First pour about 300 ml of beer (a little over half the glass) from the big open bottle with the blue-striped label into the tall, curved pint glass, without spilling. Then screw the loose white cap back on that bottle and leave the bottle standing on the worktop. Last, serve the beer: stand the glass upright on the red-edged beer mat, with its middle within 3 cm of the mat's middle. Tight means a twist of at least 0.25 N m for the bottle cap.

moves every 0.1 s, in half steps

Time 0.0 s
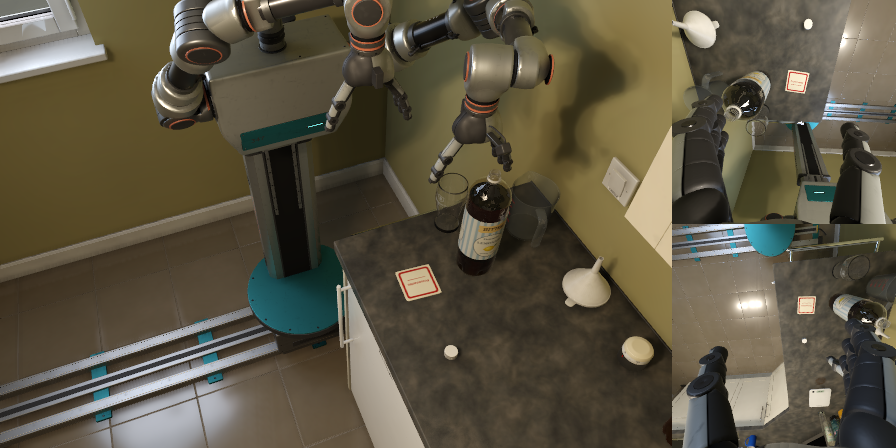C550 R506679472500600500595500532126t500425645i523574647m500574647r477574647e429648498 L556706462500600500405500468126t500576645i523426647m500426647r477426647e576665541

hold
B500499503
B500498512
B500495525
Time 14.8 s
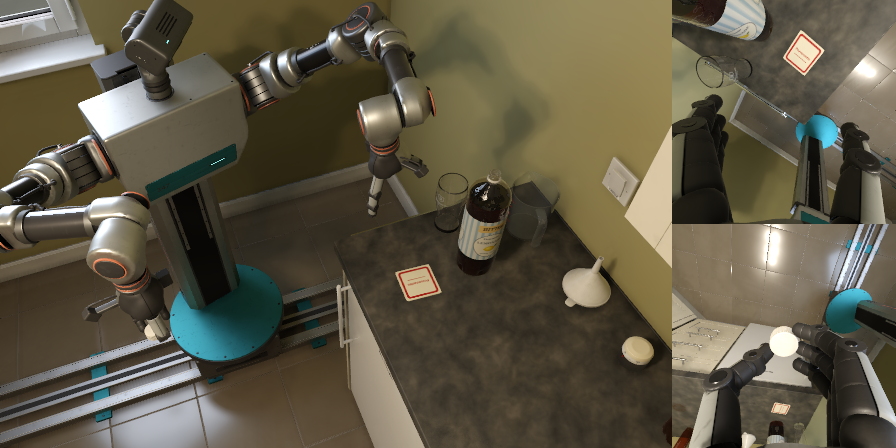C550 R405734391500600500442500582022t500480645i523518646m500520647r477516646e325692419 L521734476517597515433522429126t500576645i523426647m500426647r477426647e510683550

L565600534522460442500e514534473
L571598537517460433500e514538470
L574592534507464425500e515544469
L573582527497472419500e517548470
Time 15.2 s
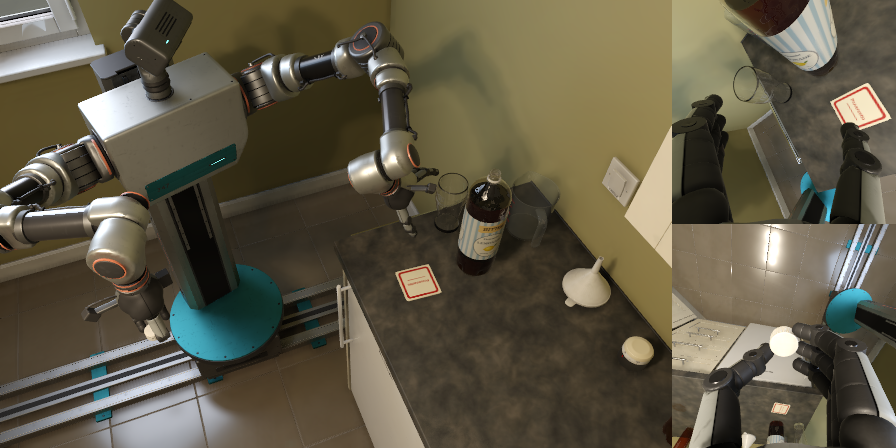C550 R405734391500600500442500582022t500480645i523518646m500520647r477516646e325692419 L537755484552578536476554419126t500576645i523426647m500426647r477426647e514692544

L565570518487482417500e514550470
L555560506478492419500e512550471
L543550495468502425500e511550472
L530540483461510433500e510548478
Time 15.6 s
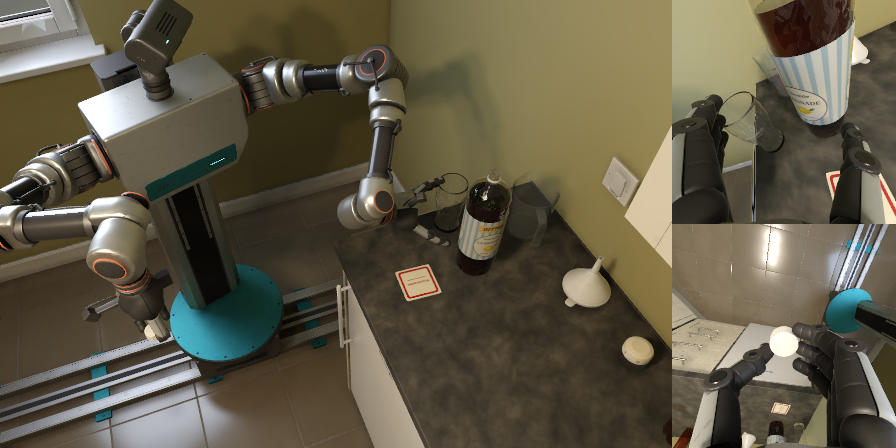C550 R405734391500600500442500582022t500480645i523518646m500520647r477516646e325692419 L551769486588538530514538409126t500576645i523426647m500426647r477426647e517703538

L517534477459516443500e507544481
L506528474460520456500e507538486
L498522476464520467500e507534489
L494518481472518476500e503524492
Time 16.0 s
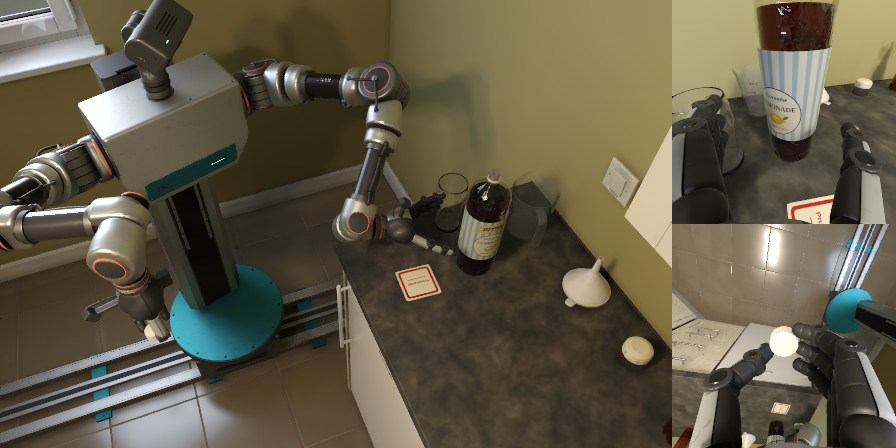C550 R405734391500600500442500582022t500480645i523518646m500520647r477516646e325692419 L553774480598514509509507401126t500576645i523426647m500426647r477426647e518712535

L495512485481514484500e501518492
L496506493491508492500
L497502497
hold
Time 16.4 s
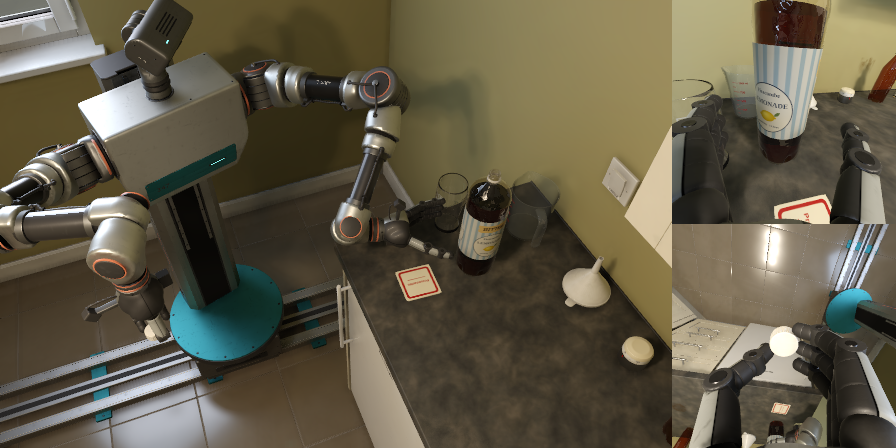C550 R405734391500600500442500582022t500480645i523518646m500520647r477516646e325692419 L552775478599510504504500400126t500576645i523426647m500426647r477426647e519714534

hold
L514500501t500495500i500505500m500505500r500505500
L533504501
L555508503t500495500i500505500m500505500r500505500
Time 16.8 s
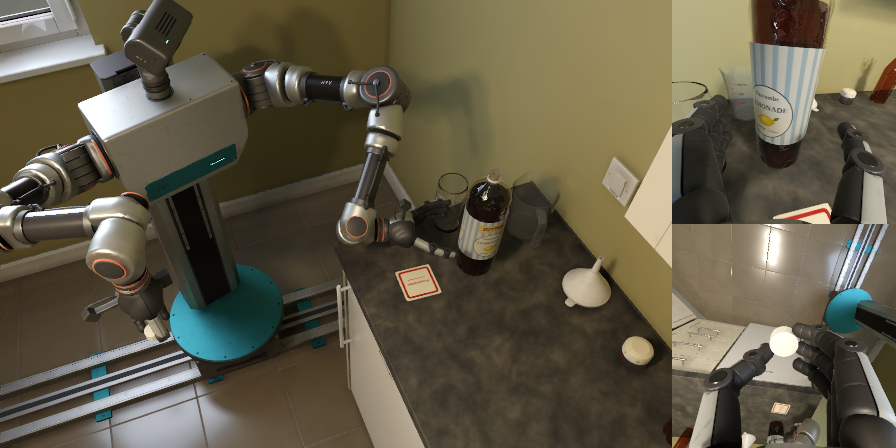C550 R405734391500600500442500582022t500480645i523518646m500520647r477516646e325692419 L557776478599510504504500400123t500571645i523431647m500431647r477431647e519714535

L572510504t500499500i500501500m500501500r500501500
L580512505t500493502i500504501m500504501r500504501
L579512506t500499500i500501500m500501500r500501500
L564510504t500494502i500503501m500503501r500503501
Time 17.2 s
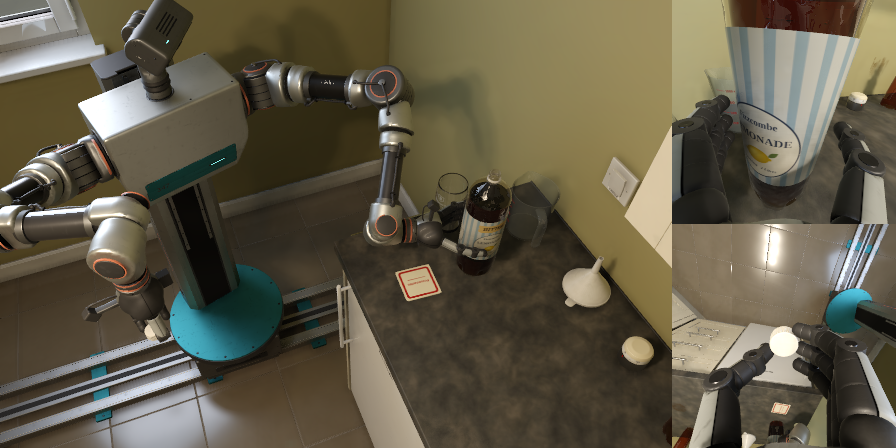C550 R405734391500600500442500582022t500480645i523518646m500520647r477516646e325692419 L574778479599510504504500400116t500568646i523434647m500434647r477434647e522717540

L547506502t500501499i500500499m500500499r500500499
L533504501t500498500i500501500m500501500r500501500
L525504502t500502498i500499499m500499499r500499499
L516502500t500502499
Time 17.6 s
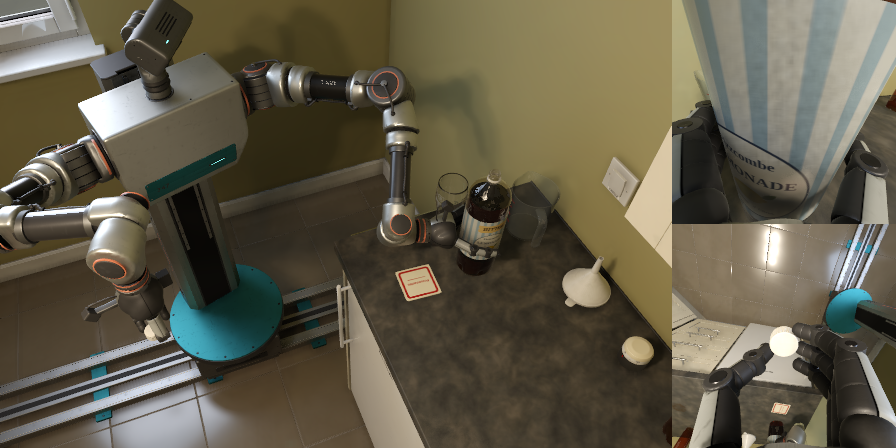C550 R405734391500600500442500582022t500480645i523518646m500520647r477516646e325692419 L581779480599510504504500400115t500567646i523434647m500434647r477434647e523719541

hold
L500500500
hold
Lt500497500i500503500m500503500r500503500
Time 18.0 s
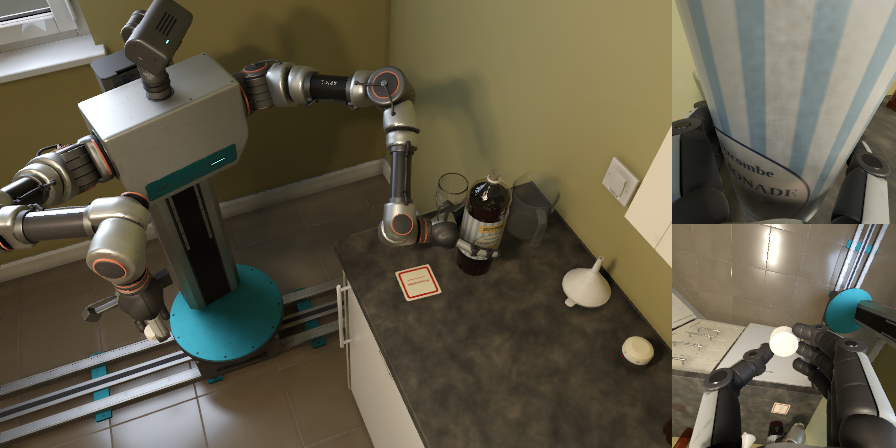C550 R405734391500600500442500582022t500480645i523518646m500520647r477516646e325692419 L581779480599510504504500400117t500568645i523433646m500433646r477433646e523719541

Lt500495500i500505500m500505500r500505500
Li500505500m500505500r500505500
Lt500497500i500505500m500505500r500505500
Lt500498500i500505500m500505500r500505500
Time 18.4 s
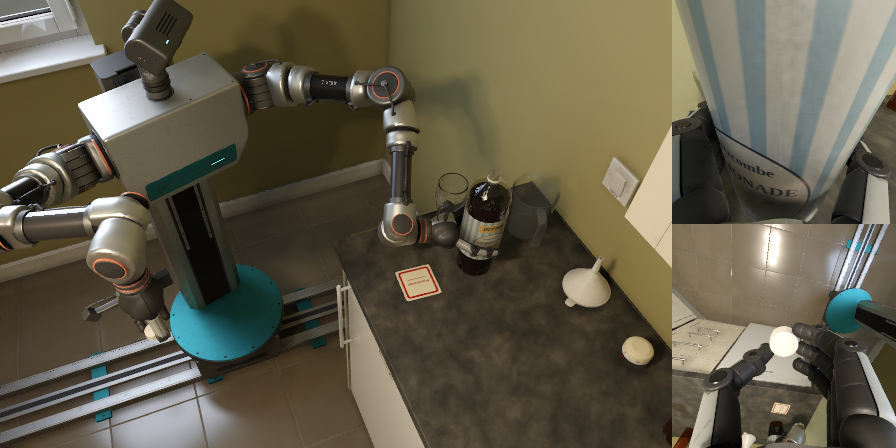C550 R405734391500600500442500582022t500480645i523518646m500520647r477516646e325692419 L581779480599510504504500400106t500563645i523440647m500440647r477440647e523719541

Lt500498500i500505500m500505500r500505500
Lt500497499i500505500m500505500r500505500
Lt500497499i500505500m500505500r500505500
Lt500496500i500505500m500505500r500505500
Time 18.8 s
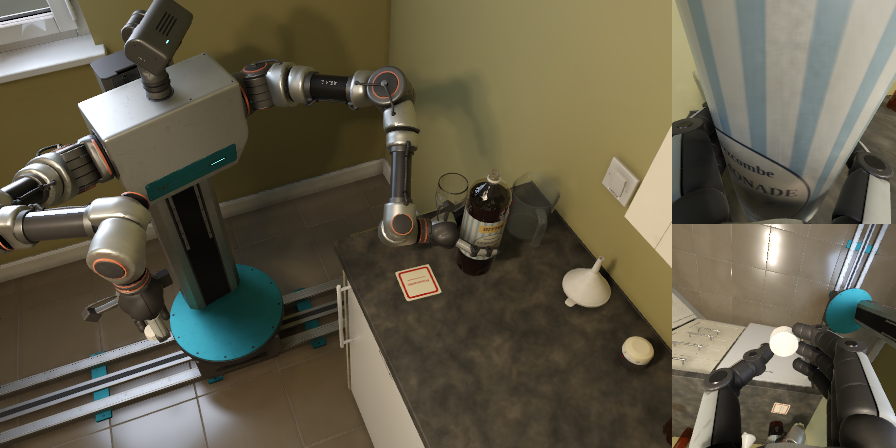C550 R405734391500600500442500582022t500480645i523518646m500520647r477516646e325692419 L581779480599510504504500400096t500560645i523446646m500446646r477446646e523719541

Lt500496500i500505500m500505500r500505500
Lt500495500i500505500m500505500r500505500
Lt500495500i500505500m500505500r500505500
Lt500495500i500505500m500505500r500505500
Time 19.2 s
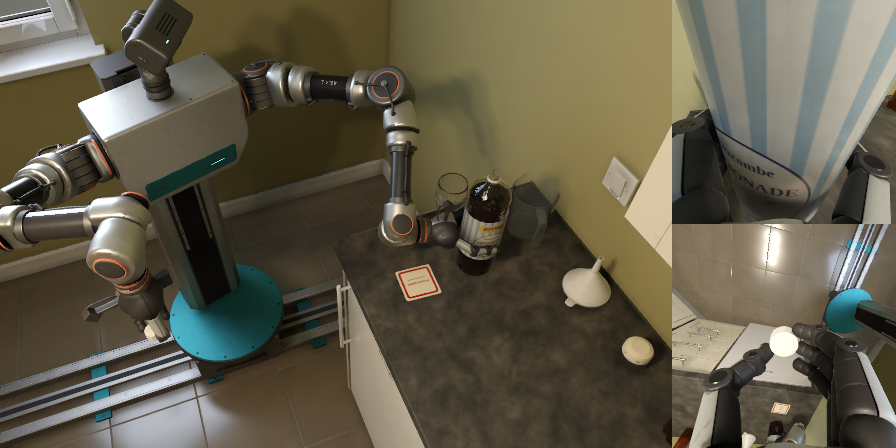C550 R405734391500600500442500582022t500480645i523518646m500520647r477516646e325692419 L581779480599510504504500400086t500556645i523452646m500452646r477451646e523719541

Lt500495500i500505500m500505500r500501500
Lt500501500i500505500m500501500
Lt500499500i500501500r500501500
Lt500489500i500504500m500505500r500506500
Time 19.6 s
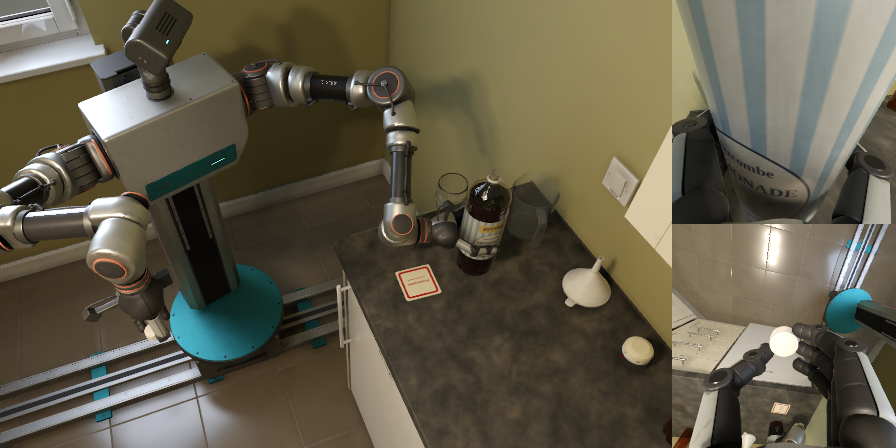C550 R405734391500600500442500582022t500480645i523518646m500520647r477516646e325692419 L581779480599510504504500400085t500556645i523454646m500453646r477451646e523719541

Lt500478500i500509500m500510500r500511500
Lt500471498i500513499m500514499r500514499
Lt500474498i500514499m500514499r500514499
Lt500475498i500515499m500516499r500516499
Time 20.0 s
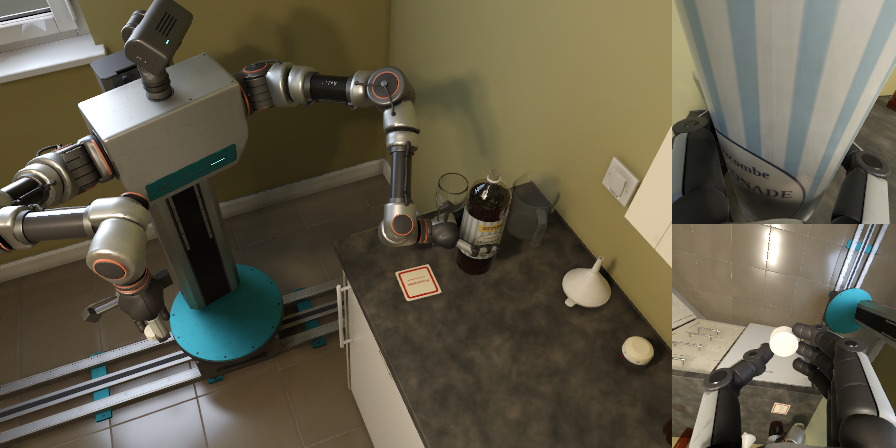C550 R405735391500600500442500582022t500480645i523518646m500520647r477516646e325692419 L581779479599510504504500400076t500549645i523457646m500455646r477454646e523719541

hold
hold
hold
hold
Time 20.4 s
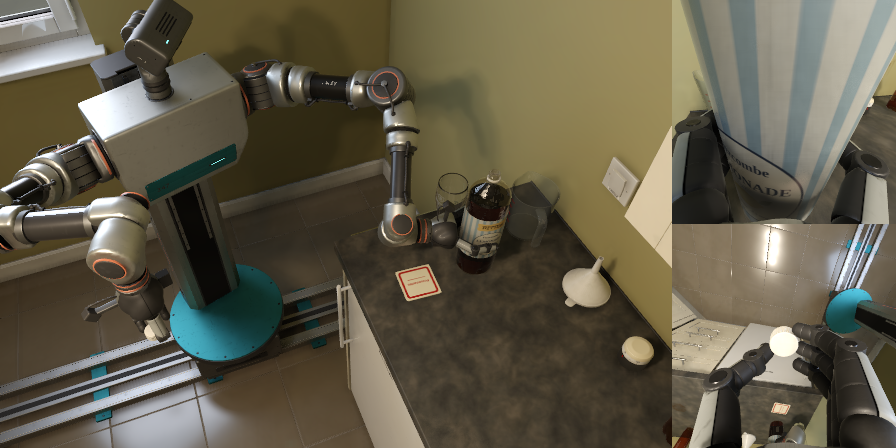C550 R405734391500600500442500582022t500480645i523518646m500520647r477516646e325692419 L581779480599510504504500400072t500547645i523458646m500457646r477456646e523719541

hold
hold
hold
hold
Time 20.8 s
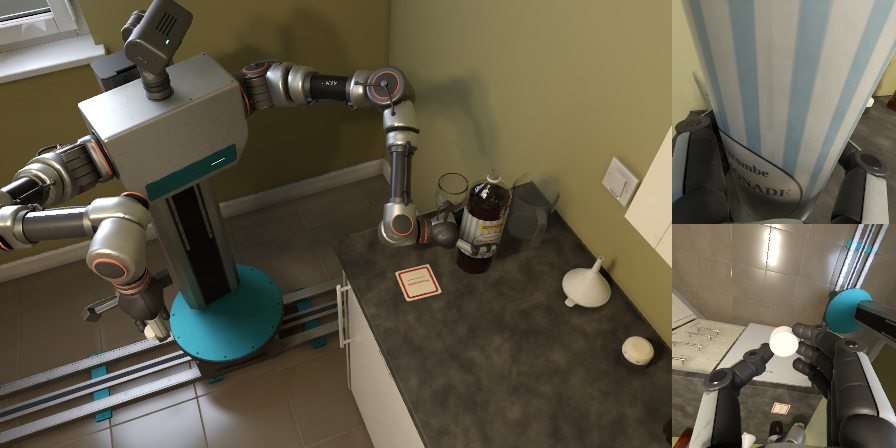C550 R405734391500600500442500582022t500480645i523518646m500520647r477516646e325692419 L581779480599510504504500400072t500547645i523458646m500457646r477456646e523719541

hold
hold
hold
hold
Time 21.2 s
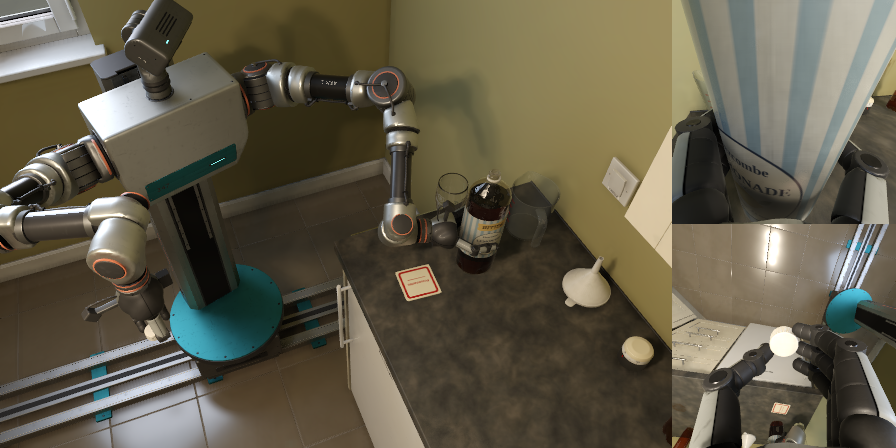C550 R405734391500600500442500582022t500480645i523518646m500520647r477516646e325692419 L581779480599510504504500400072t500547645i523458646m500457646r477456646e523719541

hold
hold
hold
hold
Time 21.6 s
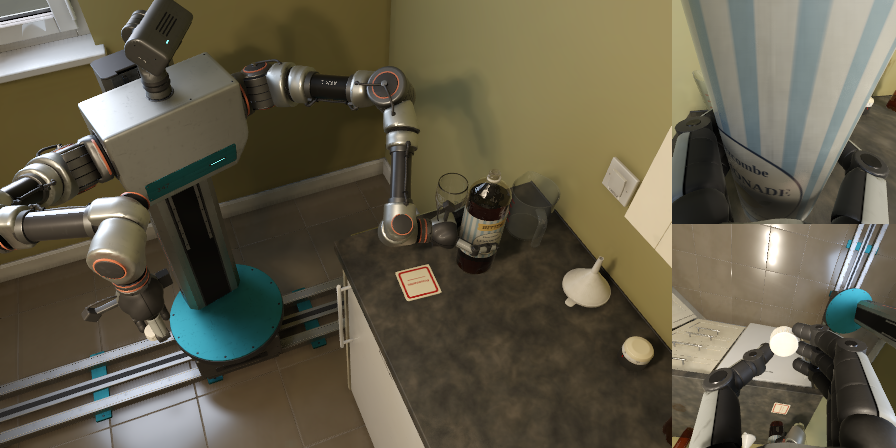C550 R405734391500600500442500582022t500480645i523518646m500520647r477516646e325692419 L581779480599510504504500400072t500547645i523458646m500457646r477456646e523719541

L506496500
L508490501
L511484501
L514480501
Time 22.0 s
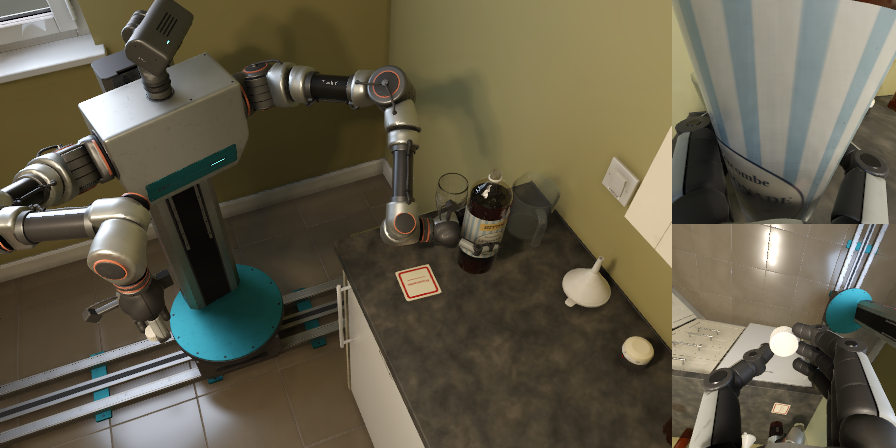C550 R406735391500600500442500582022t500480645i523518646m500520647r477516646e325692419 L583778479599510504504501400069t500545645i523459646m500458646r477457646e523719542

L510474502
L504464502
L500448500i500512499m500512499
L497438500
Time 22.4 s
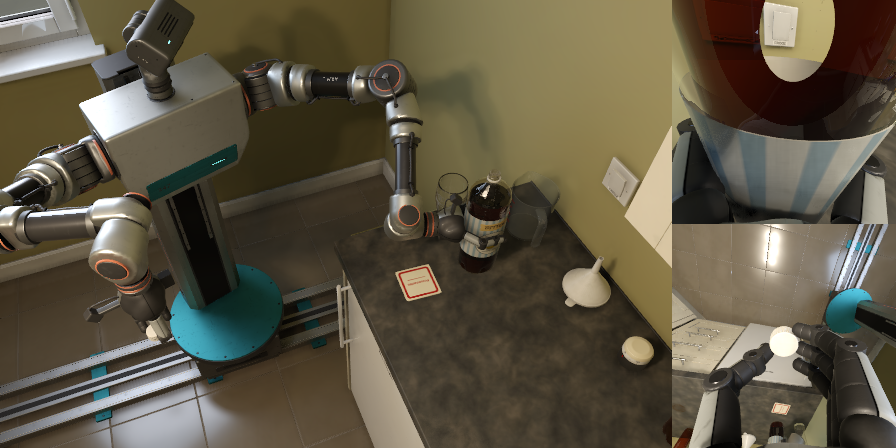C550 R406735391500600500442500582022t500480645i523518646m500520647r477516646e325692419 L584771480600509504504500400064t500543644i523463646m500461646r477459646e523716544

L496440501t500482498i500508500m500508500r500509500
L494448502
L493464501498500504500
hold
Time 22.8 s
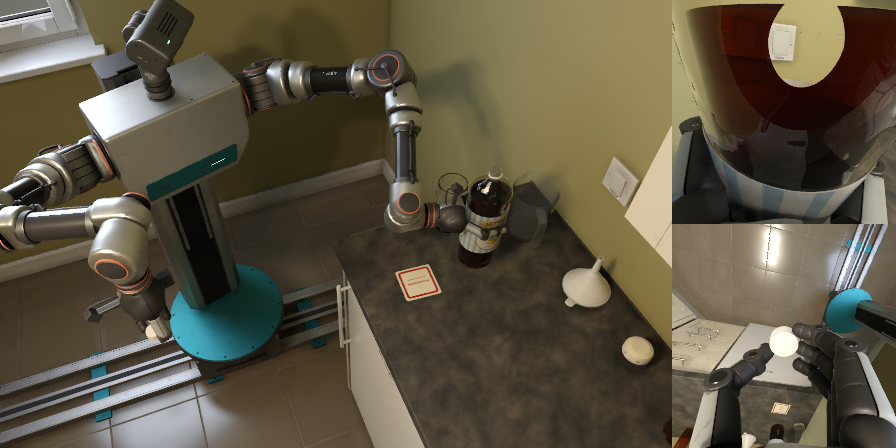C550 R406734391500600500442500582022t500480645i523518646m500520647r477516646e325692419 L584764480600509504504500400063t500542644i523464646m500462646r477459646e523711547

hold
hold
L496490501501500504500
hold
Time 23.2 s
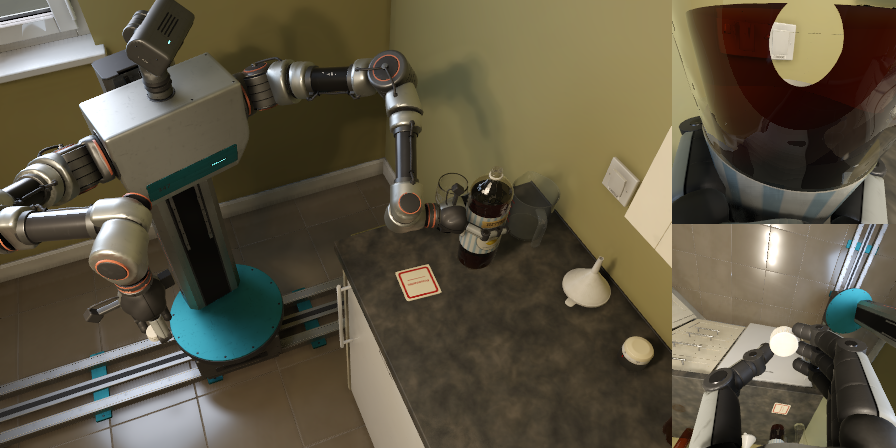C550 R406735391500600500442500582022t500480645i523518646m500520647r477516646e325692419 L584765479600509504504500400063t500542644i523464646m500462646r477459646e523711547

L494490502500500506500
L494496502495500507500
L494504502492500506500
L494508502492500506500
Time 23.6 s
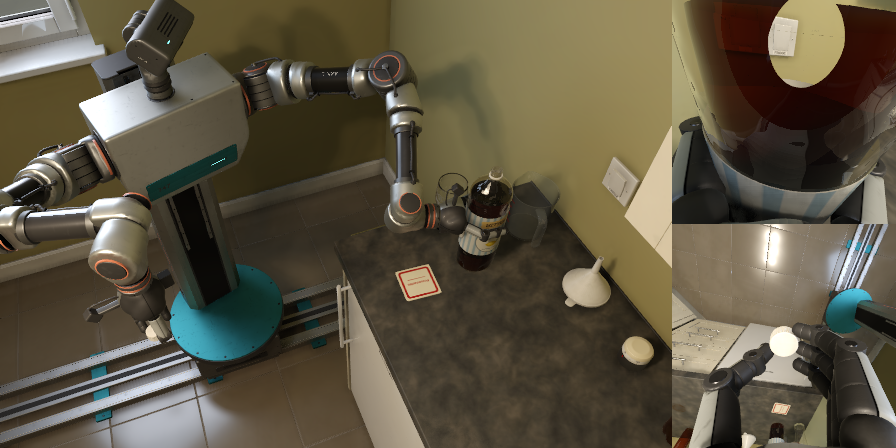C550 R406735391500600500442500582022t500480645i523518646m500520647r477516646e325692419 L584767480599511503504496400063t500542644i523464646m500461646r477459647e524712547

L496510501494500505500
L494514500
L493516501
L494522502
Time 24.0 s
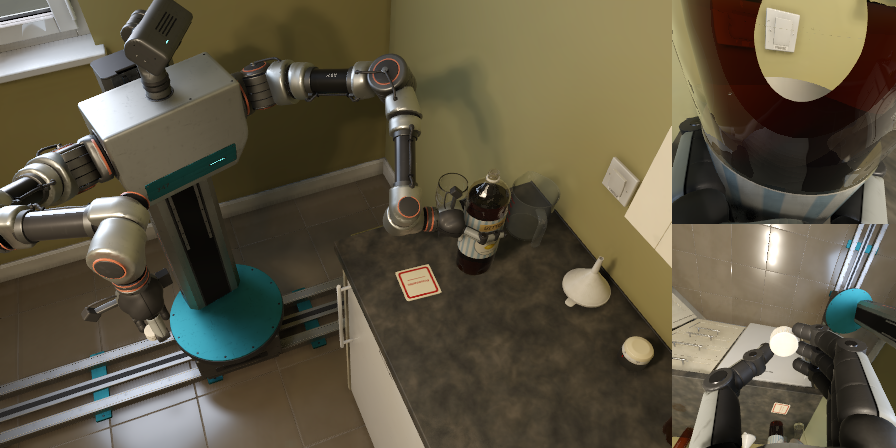C550 R405734391500600500442500582022t500480645i523518646m500520647r477516646e325692419 L584769479599511503504495400063t500542644i523464646m500462646r477459647e524714546

L500532503
L501542504
L502550506
L504550507
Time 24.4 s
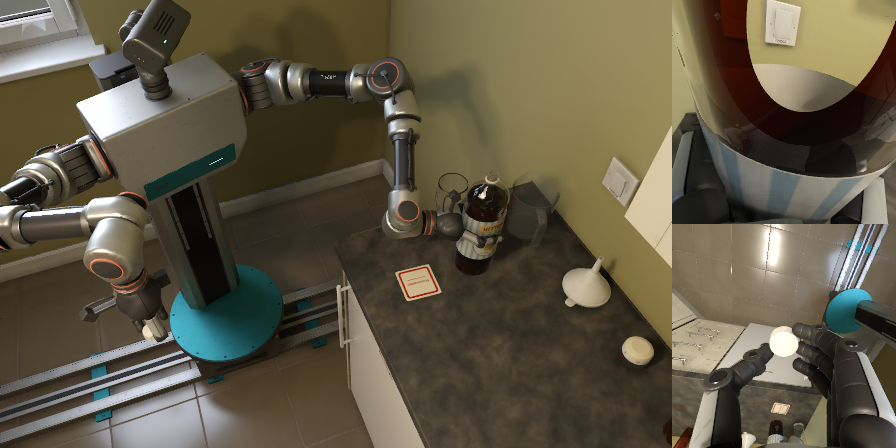C550 R404735391501600500442500582022t500480645i523518646m500520647r477516646e325692419 L583772479599513503504494400063t500543644i523465646m500462646r477459647e524716545

L505542506
hold
hold
hold
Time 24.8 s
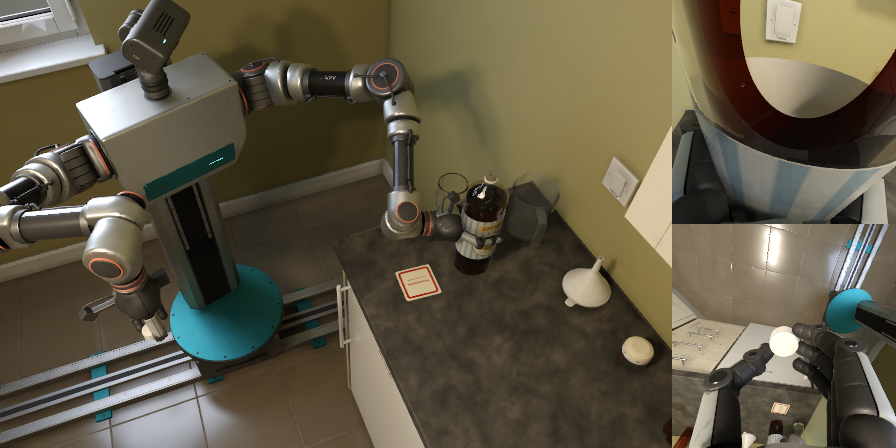C550 R404734391501600500442500582022t500480645i523518646m500520647r477516646e325692419 L582773479599513503504494400063t500542644i523465646m500462646r477459647e524717545

hold
L511524507
L511512507
L511496507e499492498
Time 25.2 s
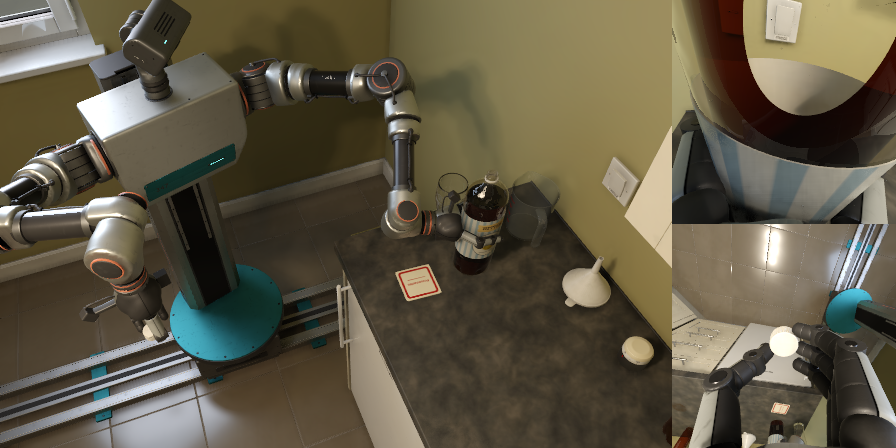C550 R405735391500600500442500582022t500480645i523518646m500520647r477516646e325692419 L583773479599514503504494400063t500542644i523465646m500462646r477459647e524716545

L510478505e497484500
L505460503e498480504
L497444503e498474510
L488446502
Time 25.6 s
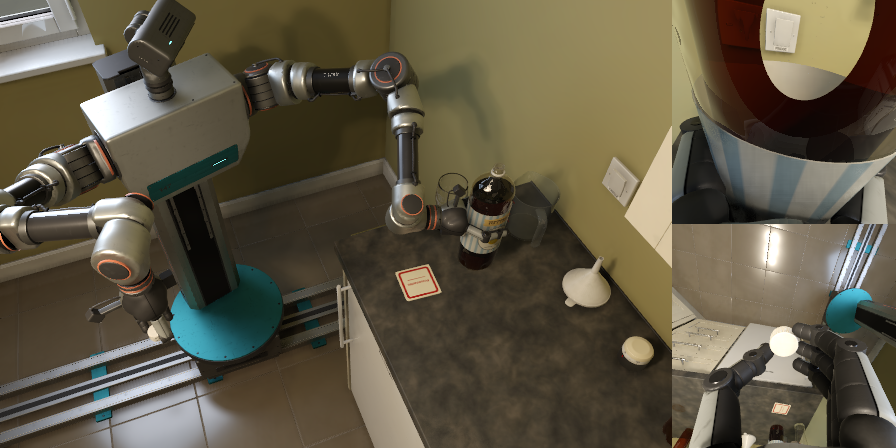C550 R407735391500600500442500582022t500480645i523518646m500520647r477516646e326692419 L585768479599512503504495400063t500542644i523465646m500462646r477459647e524712547

L488460502
L496476501
hold
hold
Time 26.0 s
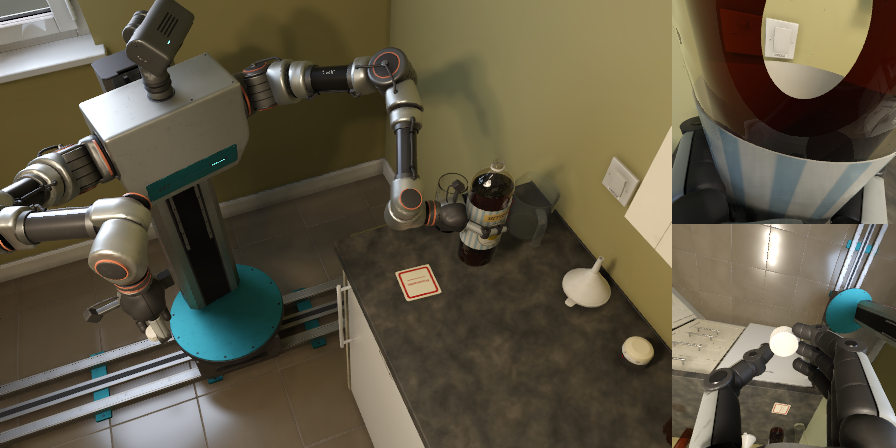C550 R406735391500600500442500582022t500480645i523518646m500520647r477516646e325692419 L584764479599512503504495400062t500542644i523465646m500462646r477459647e523710548

hold
L491488502
hold
L493490501
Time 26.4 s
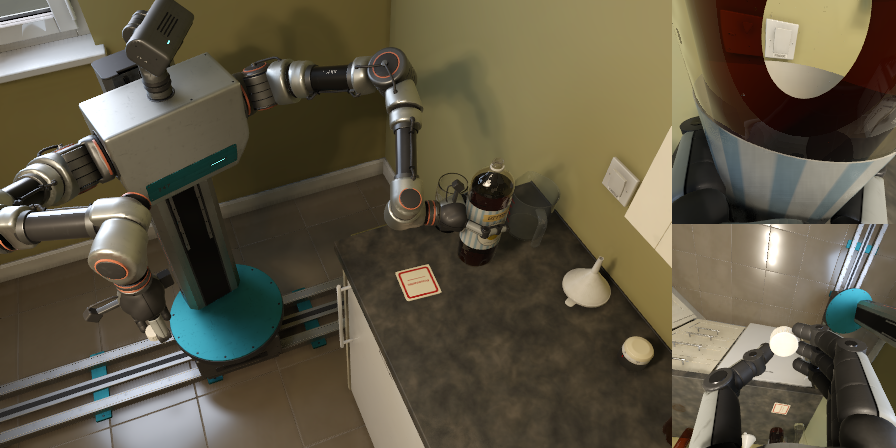C550 R406735391500600500442500582022t500480645i523518646m500520647r477516646e325692419 L584764479599511503504495400062t500542644i523465646m500462646r477459647e523710548

L491488502
L488486502
L490486503
hold
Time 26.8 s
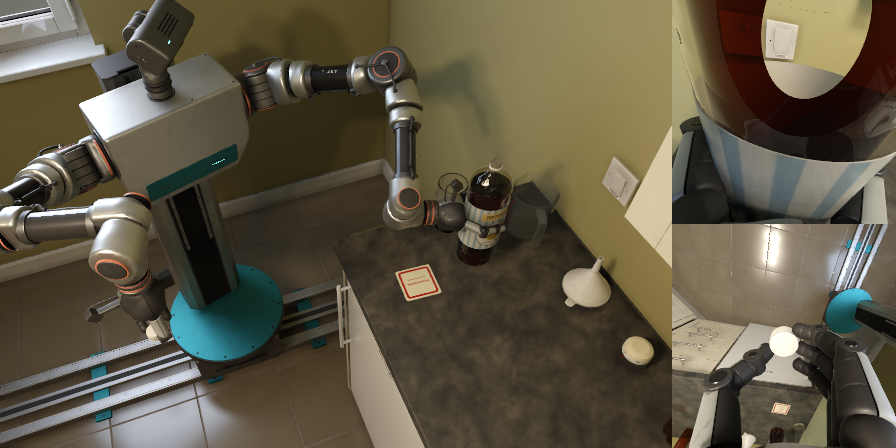C550 R406735391500600500442500582022t500480645i523518646m500520647r477516646e325692419 L583763480599512503504495400062t500542644i523465646m500462646r477459647e523710548

hold
hold
L494478502
L494464502
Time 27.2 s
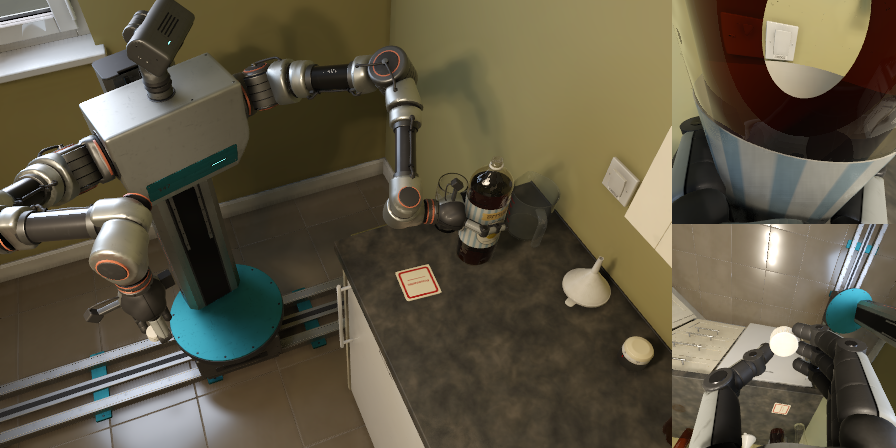C550 R406735391500600500442500582022t500480645i523518646m500520647r477516646e325692419 L583763480599512503504495400062t500542644i523465646m500462646r477459647e523710548

L493444501498500504500
L488432502498502504500
L480418504495510504500
L468412506491518505500
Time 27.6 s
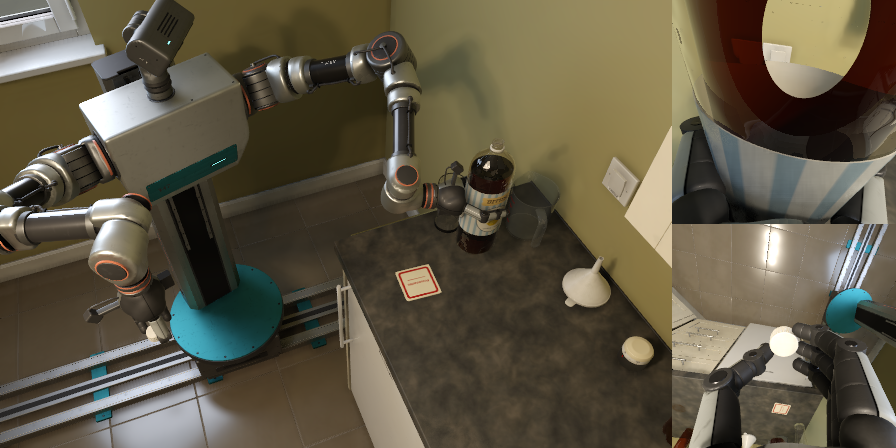C550 R406735391500600500442500582022t500480645i523518646m500520647r477516646e325692419 L582750480599512500500493400062t500542644i523465646m500462646r477459647e523704554

L458414507488526505500
L453422506488532505500e498468581
L451430507487534506500e498476584
L451436507487534506500
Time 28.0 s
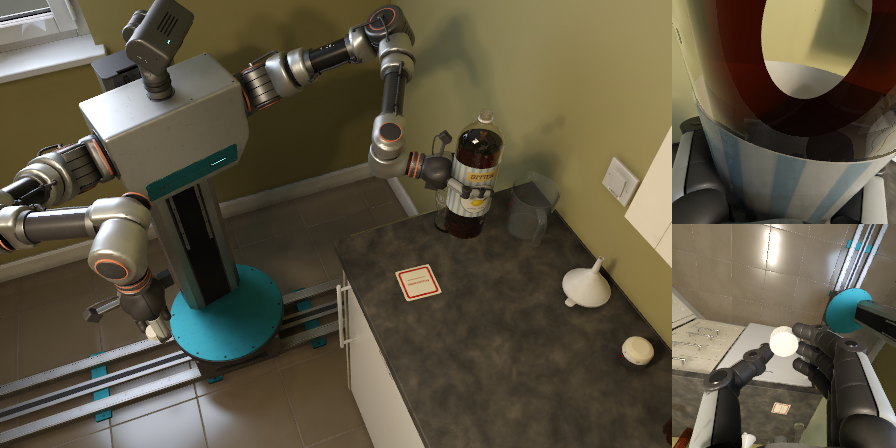C550 R406735391500600500442500582022t500480645i523518646m500520647r477516646e325692419 L573735480597512477479484404062t500542644i523465646m500462646r477459647e523697571

L451450507487534509500e506516590
L451464510487532509500e510538586
L450478516487532509500e506542581
L449488517485532510500
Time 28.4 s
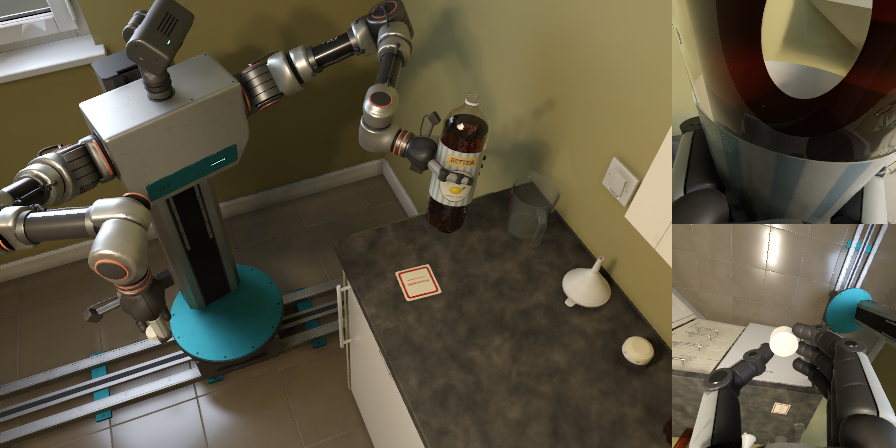C550 R406735391500600500442500582022t500480645i523518646m500520647r477516646e325692419 L563729482588511453457474414062t500542644i523465646m500462646r477459647e524703590

L447500519485532513500
L447508519486532514500e501568575
L446518520486532514500e498578575
L447528521486532514500e490570572
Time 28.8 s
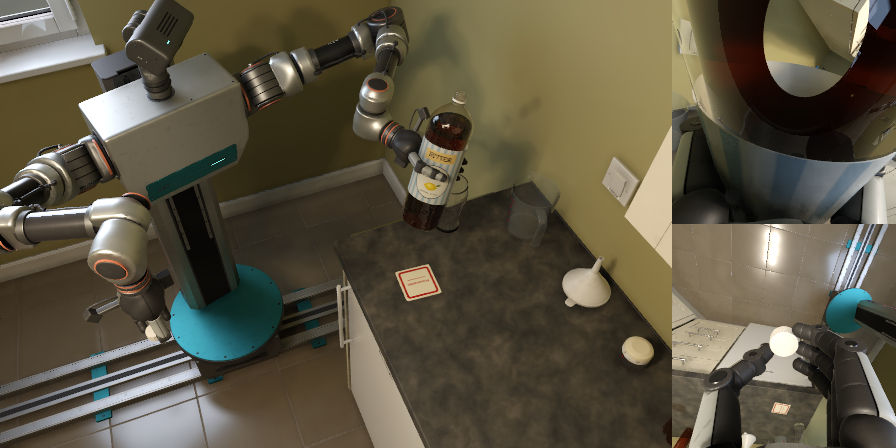C550 R406735391500600500442500582022t500480645i523518646m500520647r477516646e325692419 L551733485571510431440459432063t500542644i523464646m500461646r477458647e525717606

L447534521487532516500e485570568
L446538523489532518500
L447544524490532519500
L447548524490532519500
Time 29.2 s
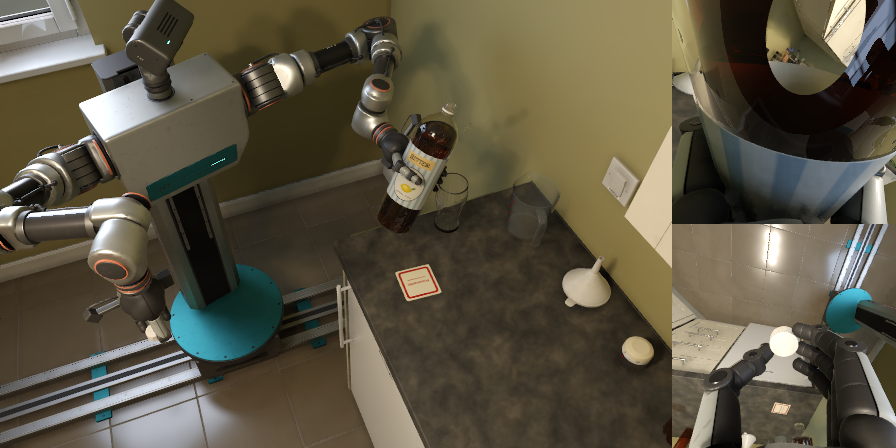C550 R406735391500600500442500582022t500480645i523518646m500520647r477516646e325692419 L540743490552509415431446452063t500541645i523464646m500461646r477458647e520732621

L446552523491530521500
L446556523494530521500
L446556523494530521500
L447554521494530524500
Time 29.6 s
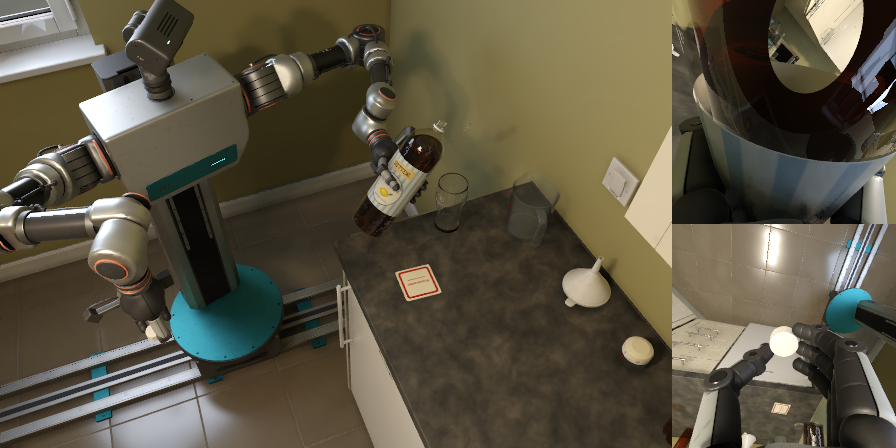C550 R406735391500600500442500582022t500480645i523518646m500520647r477516646e325692419 L529756495531508405430435471063t500541645i523464646m500461646r477457646e513745633

L446556520495530525500
L447554519495530525500
L452552517496528527500
L456550514498524528500
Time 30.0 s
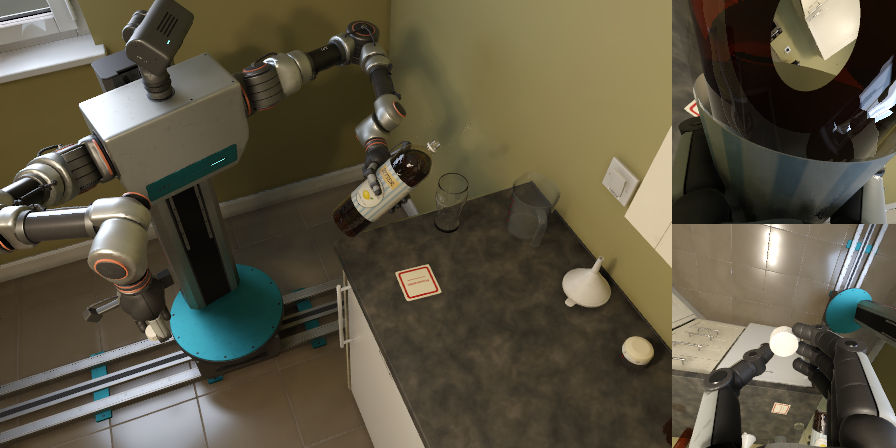C550 R406735391500600500442500582022t500480645i523518646m500520647r477516646e325692419 L520766499512506401436424487063t500541645i523464646m500460646r477457646e507746639

L468542506499518530500
L482530500501510528500
L489518496502504524500
L492510497503502519500
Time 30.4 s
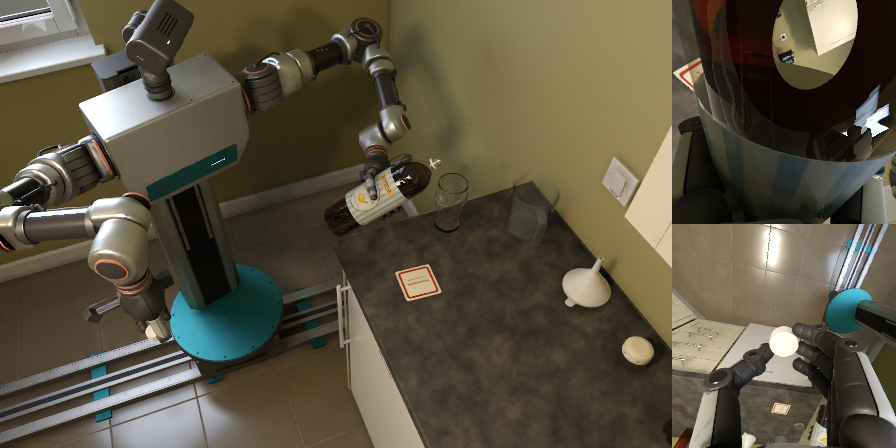C550 R406735391500600500442500582022t500480645i523518646m500520647r477516646e325692419 L516774500503505400451413495063t500541645i523463646m500460646r477456646e509743637

L493502498503500510500t500478496i500514499m500517498r500519498
hold
L493496498507500502500
Lt500477495i500513498r500519498
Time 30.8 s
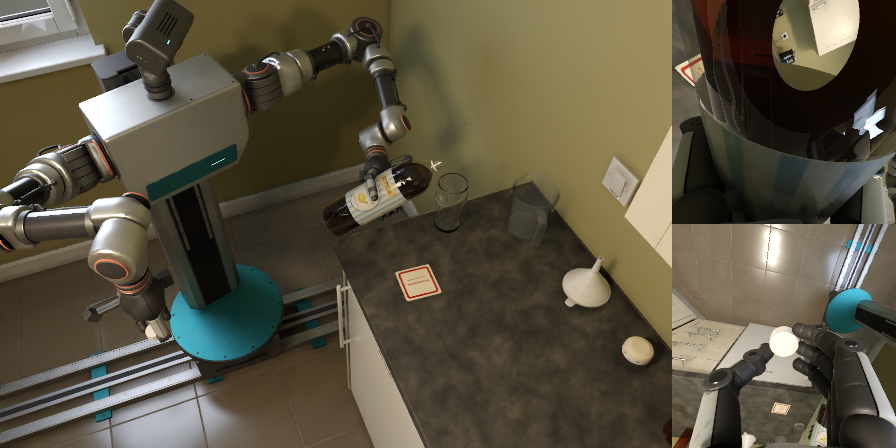C550 R406735391500600500442500582022t500480645i523518646m500520647r477516646e325692419 L516775501502506400453412494060t500540644i523465646m500461646r477458646e509743637

hold
hold
hold
hold
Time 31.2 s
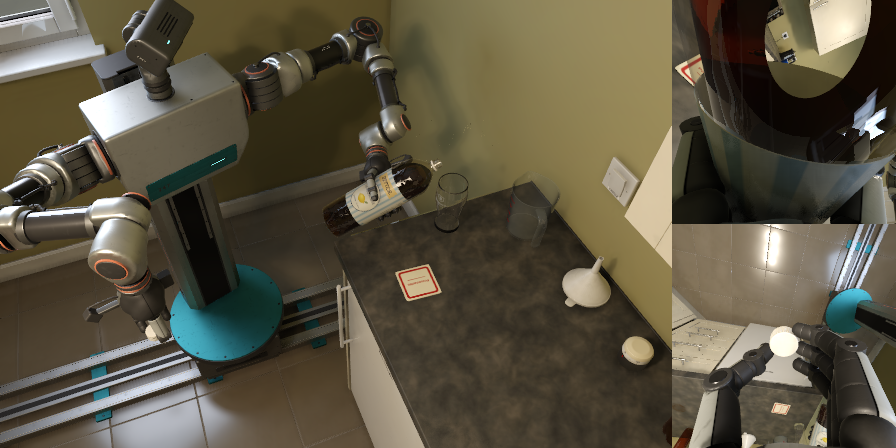C550 R406735391500600500442500582022t500480645i523518646m500520647r477516646e325692419 L516775501502506400453412494059t500539644i523466645m500462646r477458646e509742637

hold
hold
hold
hold
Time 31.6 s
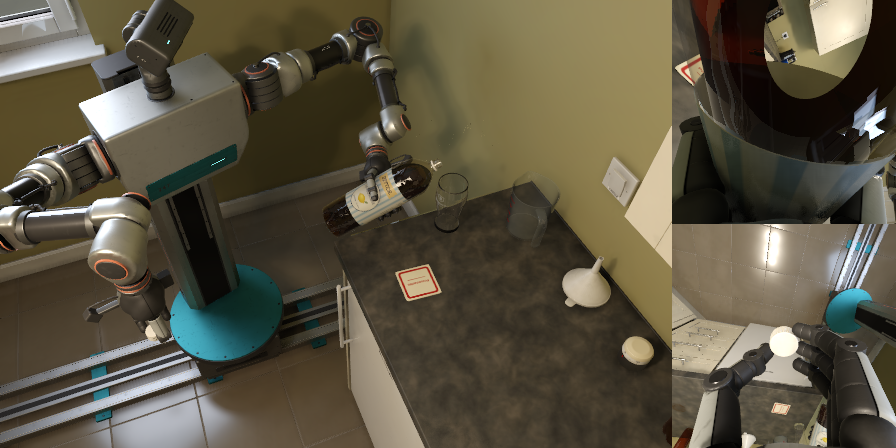C550 R406735391500600500442500582022t500480645i523518646m500520647r477516646e325692419 L516775500502506400453412494059t500539644i523466645m500462646r477458646e509743637

hold
L497506497502498514500
L502514499501496526500e508498488
L500502497499498530500
